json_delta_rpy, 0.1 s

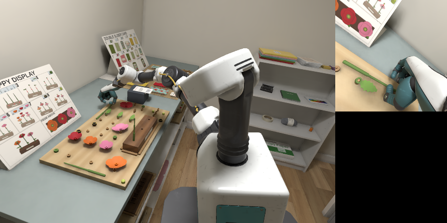R 605 -608 53, 1 3 -100, 99 -11 1, 8, tips 18 30 106, 18 63 108, 6 43 74, -10 40 66, -21 39 60. Base. Camera 196 375 618, 6 -87 -49, -98 -13 11

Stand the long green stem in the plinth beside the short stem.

{"arm": {"position": {"x": 0.3, "y": -0.3, "z": -0.3}, "rotation": {"roll": -0.2, "pitch": 0.0, "yaw": 0.0}}}
